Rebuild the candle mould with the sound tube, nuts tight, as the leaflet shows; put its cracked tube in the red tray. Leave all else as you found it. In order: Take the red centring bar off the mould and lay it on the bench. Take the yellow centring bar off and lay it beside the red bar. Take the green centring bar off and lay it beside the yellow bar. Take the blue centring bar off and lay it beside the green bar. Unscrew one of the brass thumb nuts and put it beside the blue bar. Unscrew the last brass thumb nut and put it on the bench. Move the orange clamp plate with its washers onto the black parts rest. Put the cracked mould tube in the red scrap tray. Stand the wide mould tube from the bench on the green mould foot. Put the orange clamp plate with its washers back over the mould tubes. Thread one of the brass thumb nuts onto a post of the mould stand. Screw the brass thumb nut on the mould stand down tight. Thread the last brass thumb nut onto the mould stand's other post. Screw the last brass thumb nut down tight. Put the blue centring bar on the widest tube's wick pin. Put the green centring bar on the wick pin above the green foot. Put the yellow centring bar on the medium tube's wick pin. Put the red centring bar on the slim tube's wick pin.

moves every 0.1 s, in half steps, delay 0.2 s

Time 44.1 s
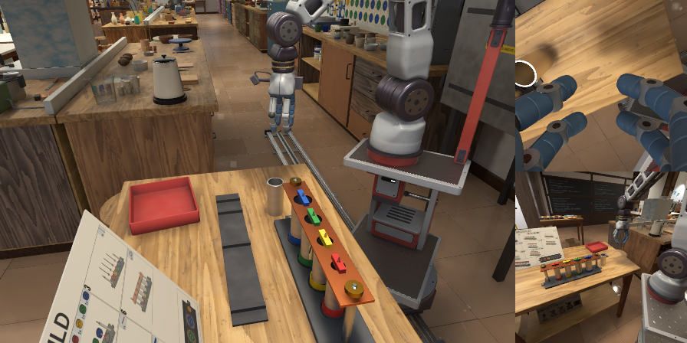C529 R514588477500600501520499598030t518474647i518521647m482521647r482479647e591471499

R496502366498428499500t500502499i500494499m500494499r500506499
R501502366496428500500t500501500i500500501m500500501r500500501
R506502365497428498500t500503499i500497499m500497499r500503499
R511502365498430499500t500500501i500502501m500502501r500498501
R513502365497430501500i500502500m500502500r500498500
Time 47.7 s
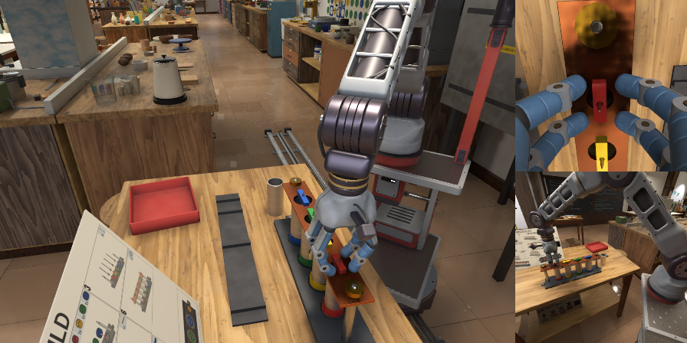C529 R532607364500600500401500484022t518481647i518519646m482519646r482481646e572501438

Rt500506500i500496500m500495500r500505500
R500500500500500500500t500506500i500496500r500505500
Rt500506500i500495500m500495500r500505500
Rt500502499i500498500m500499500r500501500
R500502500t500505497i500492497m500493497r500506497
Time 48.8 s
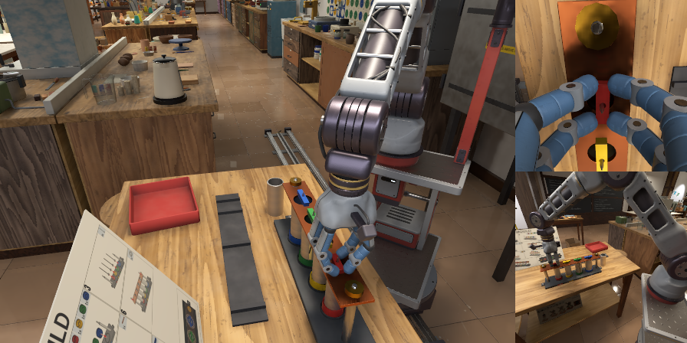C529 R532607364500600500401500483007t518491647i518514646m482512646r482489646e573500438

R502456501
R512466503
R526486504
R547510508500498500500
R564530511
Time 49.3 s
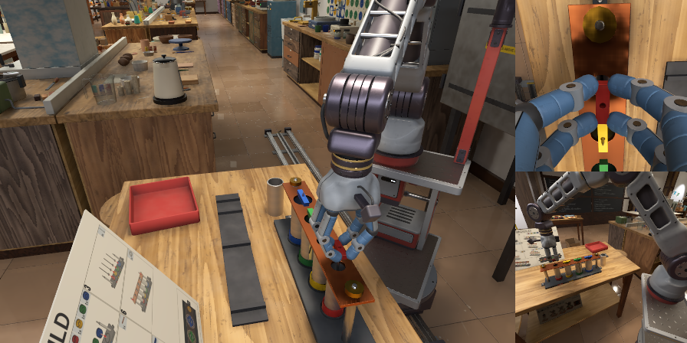C529 R533598364500600499401500483007t518491647i518514646m482512646r482489646e574497440

R573546512500498500500
R571558511
R559572511500496500500
R544582509
R532592506501498498500
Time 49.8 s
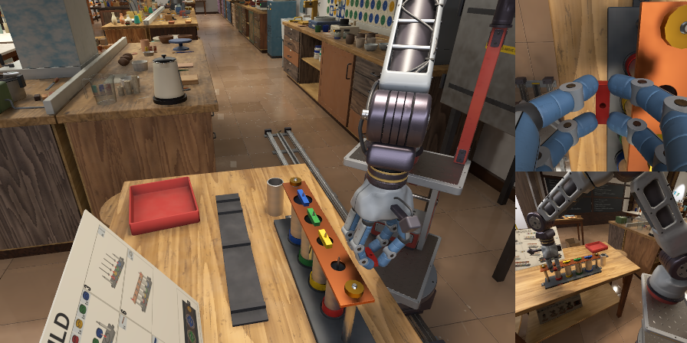C529 R549607366500600499402500482007t518491647i518514646m482512646r482489646e581495441

R520594503501498498500
R511584502500498500500
R504566500
R502546501
R500530500
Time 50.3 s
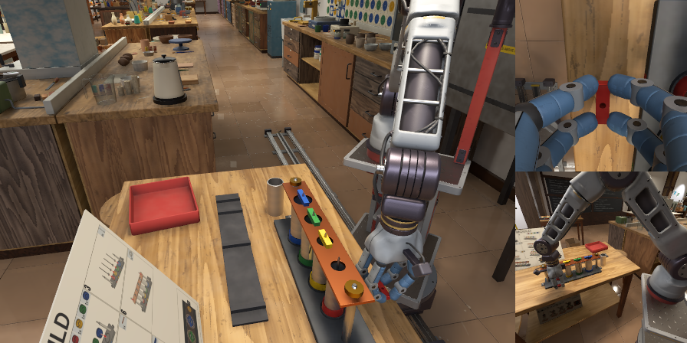C529 R557631367500600500402500479007t518491647i518514646m482512646r482489646e581502432

R500516500
R500510500
hold
hold
hold
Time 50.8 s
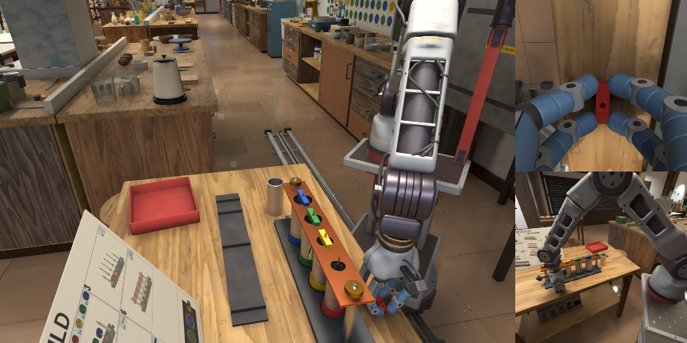C529 R557638368500600500402500479007t518491647i518514646m482512646r482489646e580506428

Rt500508497i500488495m500490496r500510496
Rt500503499i500496499m500496499r500503499
Rt500499500i500501500m500501500r500499500
hold
Rt500499500i500501500m500501500
R500498500r500499500
R500496500t500497500i500503500m500503500r500497500
R500492500t500491500i500506500m500507500r500493500
R500484500
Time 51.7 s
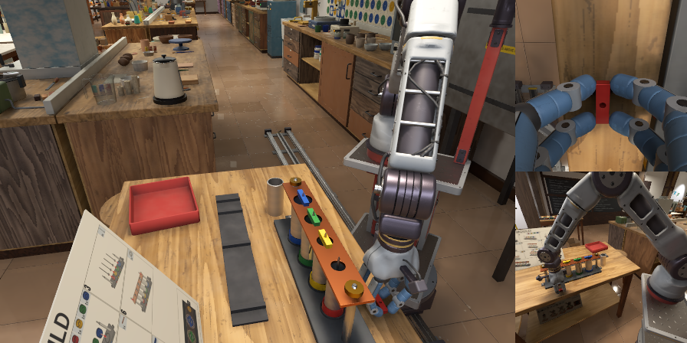C529 R557638368500600500402500479011t518488647i518516647m482514646r482487646e580506428

R500474500t500495500i500503500m500504500r500496500
R500458500m500501500
R497440501i500499500m500499500
R493416503
R489402507500502500500
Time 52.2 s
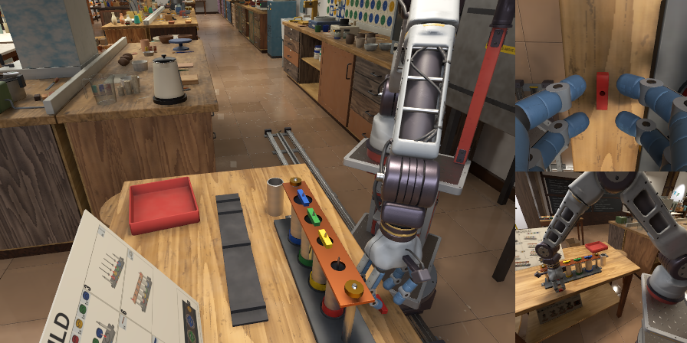C529 R557631368500600500402500479025t518480647i518521647m482520646r482481646e581503431

R478400512
R464408516500502500500
R447420521501504498500
R433434529
R423450532502502501500
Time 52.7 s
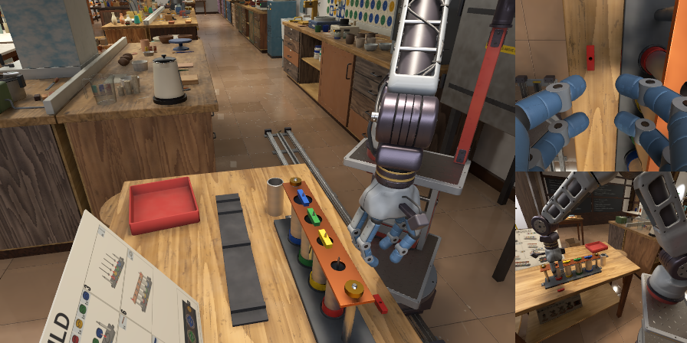C529 R551606371500600499402500481024t518480647i518520647m482519646r482481646e583492443

R422464534502502501500
R435490528
R451516522500502500500
R471538513
R484548507
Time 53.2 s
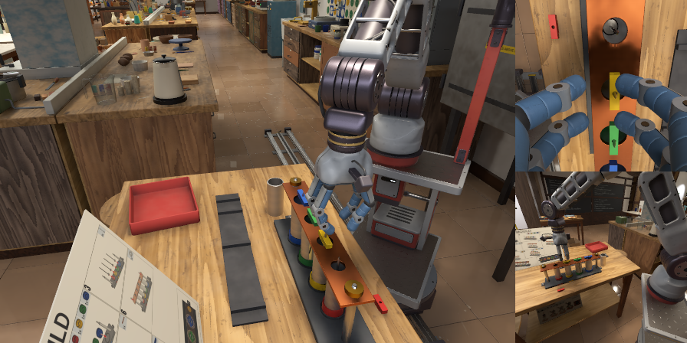C529 R532597379500600500402500483024t518480647i518520647m482519646r482481646e577489451

R493542503
R497528501
hold
R500504500
hold
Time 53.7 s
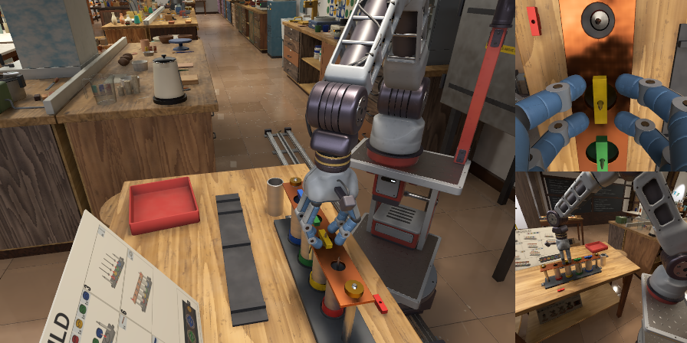C529 R529606380500600500401500483024t518480647i518520647m482519646r482481646e573493448

hold
Rt500503500i500498500m500499500r500501500
R500502500t500506499i500495500m500496500r500504500
Rt500506500i500495500
R500504500t500506500i500495500m500496500r500504500
Rt500505500i500495500m500496500r500504500
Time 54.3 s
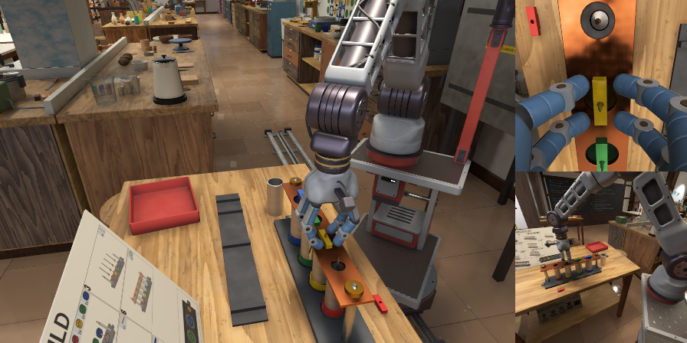C529 R529607380500600500401500483015t518485647i518516647m482517646r482483646e572493448

Rt500505500i500495500m500496500r500504500
Rt500501500i500499500m500496500r500505500
Rm500495500r500505500
Rt500504498i500494498m500497499r500503499
Rt500509496i500488495m500492496r500508496
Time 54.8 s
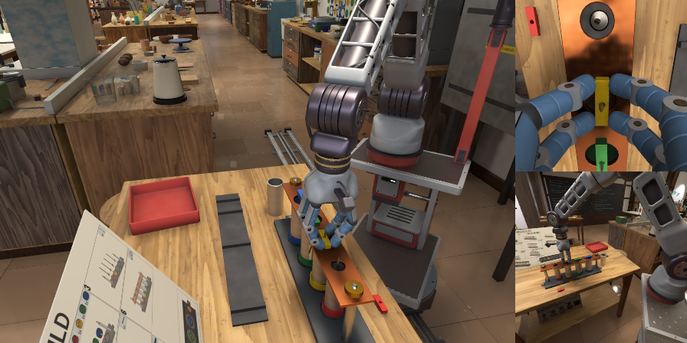C529 R529607380500600499401500483010t518489647i518514647m482513647r482487647e572493448

R502500501t500512495i500483493m500486493r500513493
R502492501t500512495r500514494
R500480500
R500464500
R502454501
R509458501
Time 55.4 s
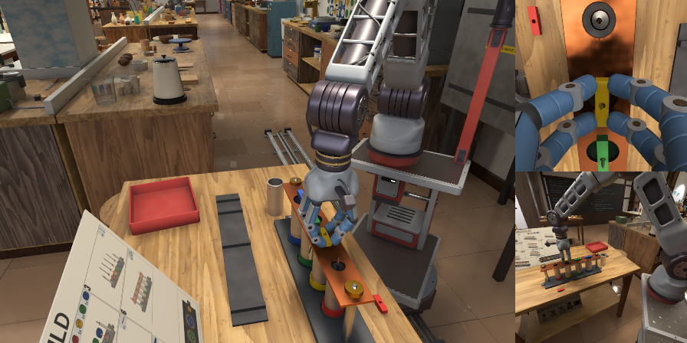C529 R529605380500600500401500483007t518490647i518513647m482512646r482489646e573492448

R521472504
R542498507
R562524510500498500500
R573548512
R571564514500498500500
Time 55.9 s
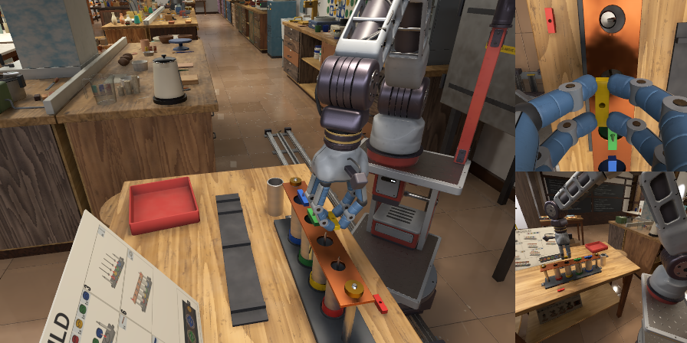C529 R534597381500600500401500483007t518490647i518513647m482512646r482489646e577488452

R559580511
R547588508501498498500
R532596506
R521598504500498500500
R511586502
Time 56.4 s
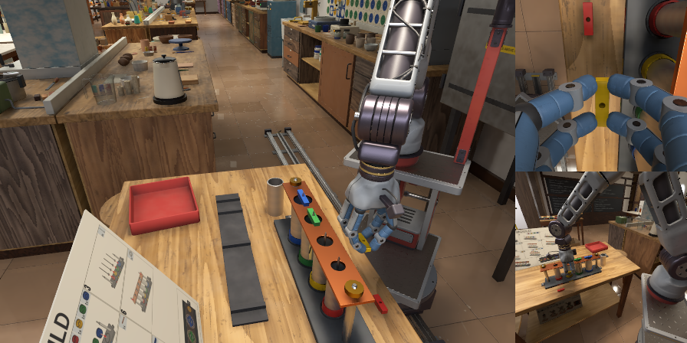C529 R551615384500600500402500481007t518490647i518513647m482512646r482489646e582489448

R506568501
R502548501
R500532500
R500518500
R500508500
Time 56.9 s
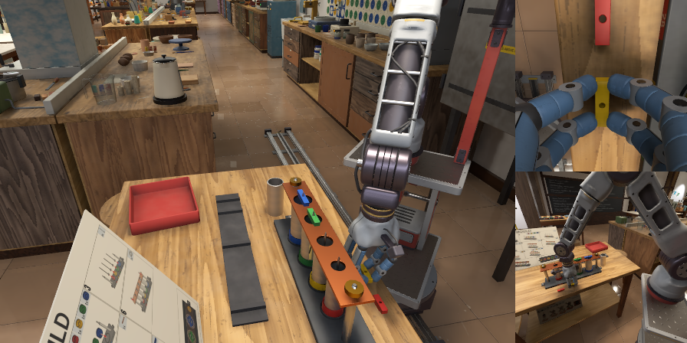C529 R554636385500600500402500480007t518490647i518513647m482512646r482489646e578498437

R501504498
R500502500500498500500
hold
hold
R500500500t500508497i500488496m500490496r500510496
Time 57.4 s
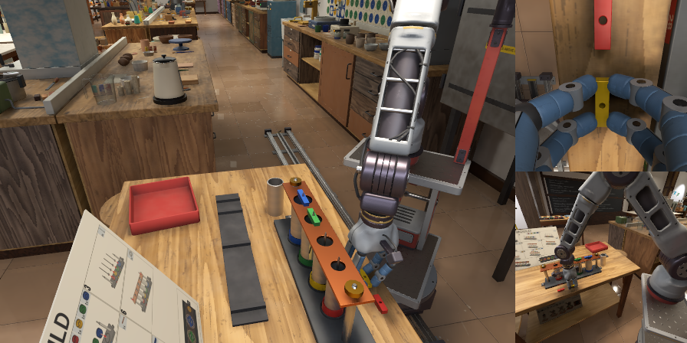C529 R554638385500600500402500480007t518490647i518513647m482512646r482489646e578500436

Rt500503499i500496499m500496499r500503499
Rt500499500i500501500m500501500r500499500
hold
Rt500499500m500501500
R500500500i500501500r500499500
R500496500t500497500i500503500m500503500r500497500
R500490500t500491500i500507500m500507500r500493500
R500484500t500492500i500506500
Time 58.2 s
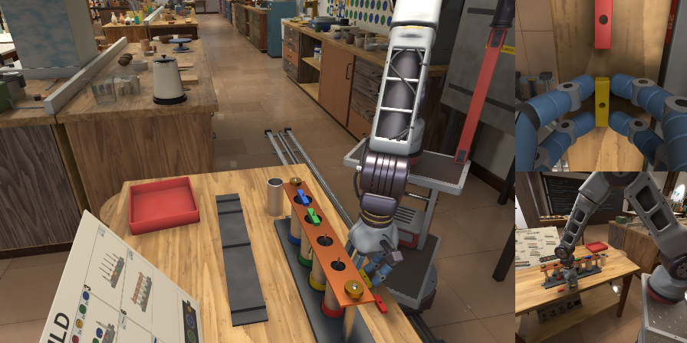C529 R554638385500600500402500480011t518488647i518515647m482514646r482487646e578500436

R500474500i500503499m500504500r500496500
R500458500t500499499i500500499m500501500
R497440501500502500500i500499500
R493418503
R489402507
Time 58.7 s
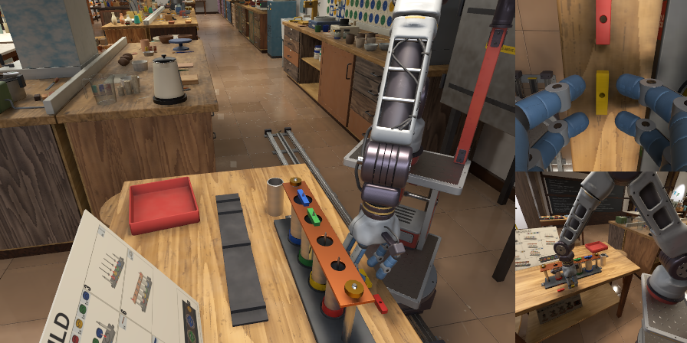C529 R554632385500600500402500480025t518480647i518520646m482520646r482480646e579496439

R477400511500502500500
R464406516
R448420524
R433436532500502500500
R423452537
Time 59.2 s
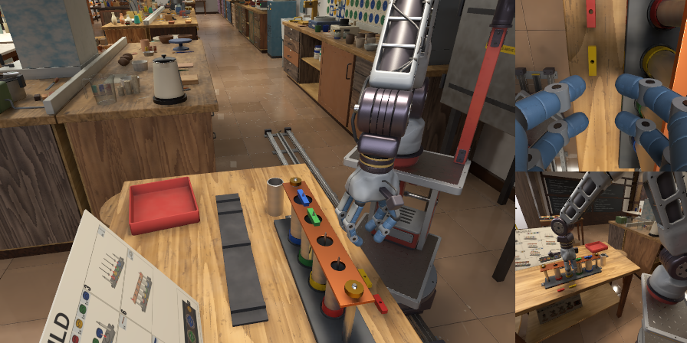C529 R549608387500600499402500481024t518480646i518520647m482520646r482480646e583486453

R425464538
R434490530503502499500
R451514522
R470538514
R483546508
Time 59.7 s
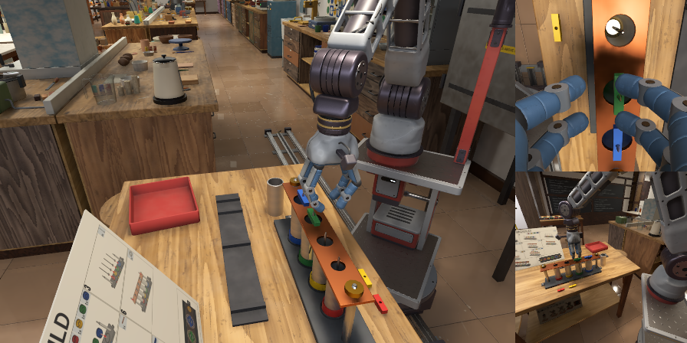C529 R530596396500600499401500483024t518480646i518520647m482520646r482480646e578483461

R494542501
R499528502
R500512500499500502500
hold
hold
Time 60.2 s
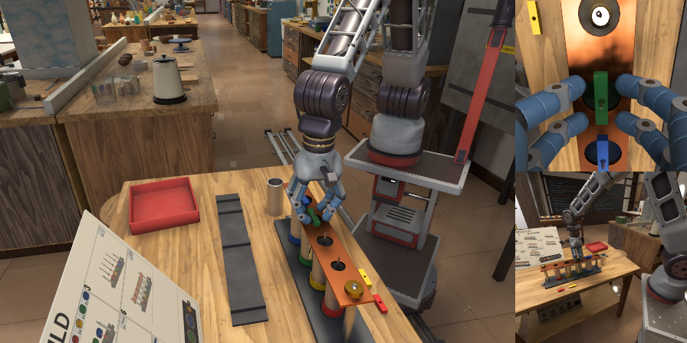C529 R526606398500600500401500483024t518480646i518520647m482520646r482480646e573487458

hold
Ri500498500m500499500r500501500
R500502500t500504500i500495500m500496500r500504500
Ri500495500
Ri500495500m500496500r500504500
Rt500504500i500495500m500496500r500504500
R500502500i500495500m500496500r500504500
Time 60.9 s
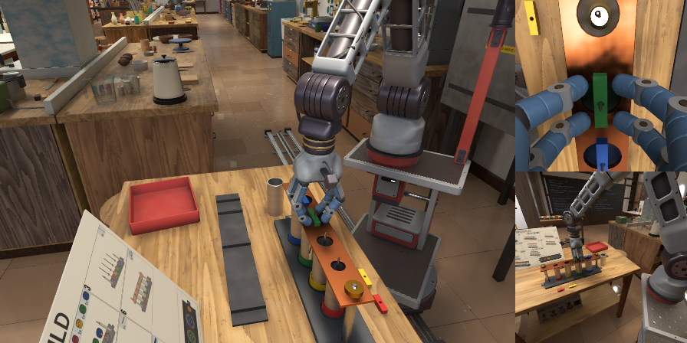C529 R526607398500600500401500483017t518483646i518516647m482517646r482483646e573487458

Rt500504501i500495500m500496500r500504500
Rt500499500i500499499m500496500r500505500
Rt500501500i500498499m500499500r500501500
Rt500504498i500493497m500494498r500506498
Rt500509497i500487495m500489495r500511495
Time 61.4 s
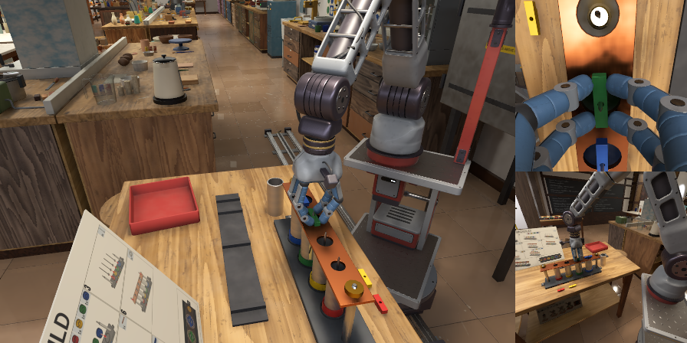C529 R526607398500600500401500483010t518486647i518512647m482513647r482487647e573487458

Rt500511495i500484493m500485493r500515493
R500498500t500510496
R500490500
R500480500
R500464500
R501454498
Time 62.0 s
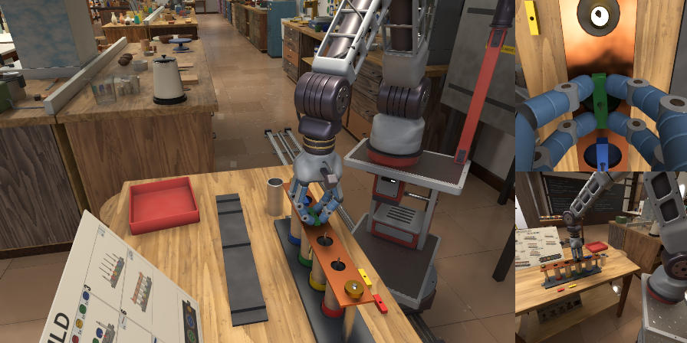C529 R526605398500600500401500483007t518487646i518510646m482512646r482489646e573486459

R509458501
R523474505
R542500507
R559526511501502498500
R570548513
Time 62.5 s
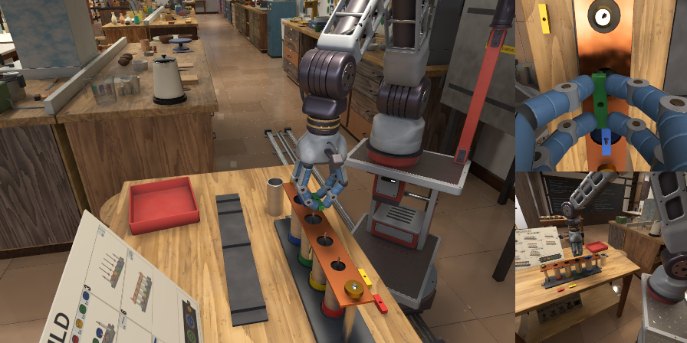C529 R528597399500600500401500483007t518487646i518510646m482512646r482489646e577483463

R571564514500502500500
R561580512
R547590508500502500500
R532598506500504500500
R521596504
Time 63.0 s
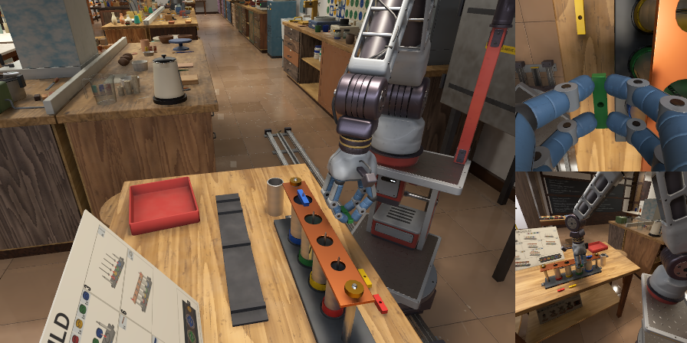C529 R545610402500600500401500485007t518487646i518510646m482512646r482489646e582483460

R511586502
R504568500
R502548501
R502530501
R500518500
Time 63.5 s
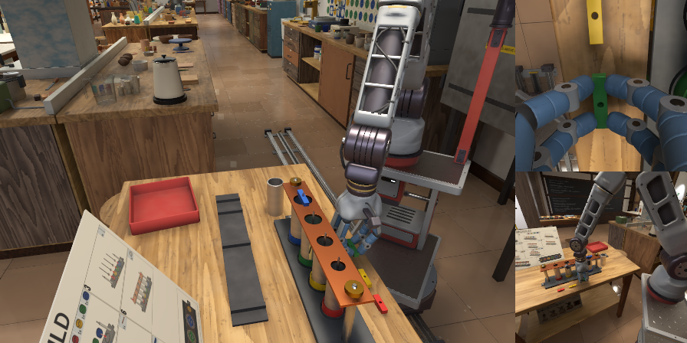C529 R550634402500600500401500486007t518487646i518510646m482512646r482489646e577492447

R500510500
hold
R500502500
hold
hold
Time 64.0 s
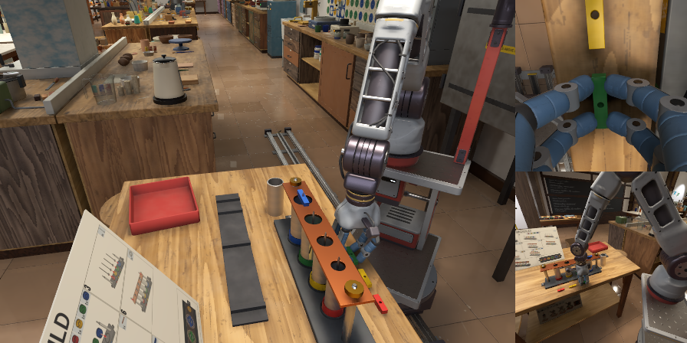C529 R551638402500600500401500486008t518487646i518511646m482512646r482488646e575494444

R500500500t500505498i500493497m500493497r500507497
Rt500501500i500499500m500499500r500501500
Rt500499500i500501500m500501500r500499500
R500502500
Rt500499500i500501500m500501500r500499500
R500500500t500499500
R500494500t500495500i500505500m500505500r500495500
R500490500t500494500i500507500m500506500r500494500
R500484500t500496500
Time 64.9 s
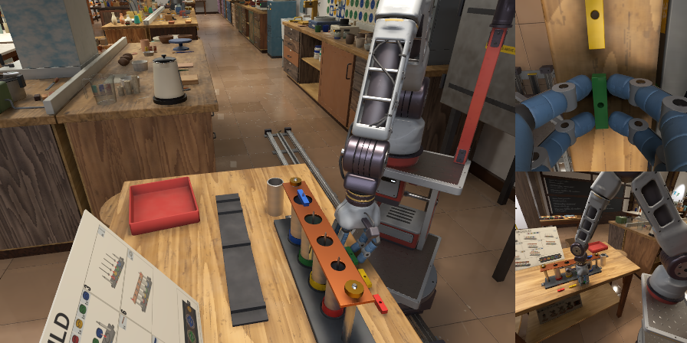C529 R551638402500600500401500486012t518485646i518513647m482514646r482486646e575494444

R500476500t500499500
R497460501
R496446502
R492428505
R486414508
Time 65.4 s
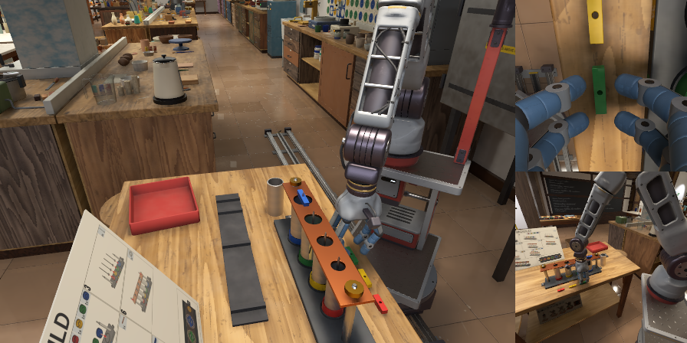C529 R550631402500600500401500486023t518480646i518519647m482520646r482481646e577491448

R474410512500498500500
R463414517
R449424525501498498500
R439432533
R428448536500498500500
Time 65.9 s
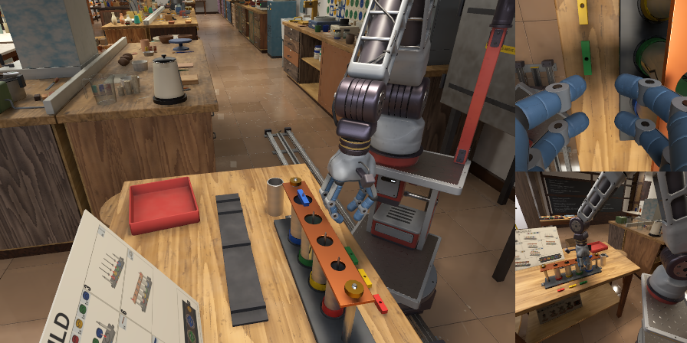C529 R542607407500600500401500485023t518480646i518520647m482520646r482481646e582480465

R427460537
R436486531
R449504525502498501500
R467526515
R483536508
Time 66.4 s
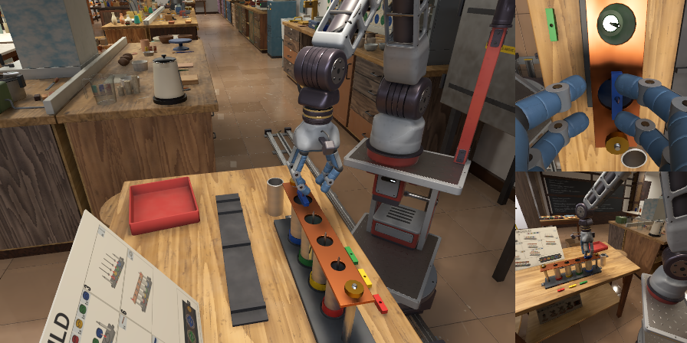C529 R526599415500600499401500484023t518480646i518520647m482520646r482481646e579479471

R493536503
R499526502
R502512501
hold
hold
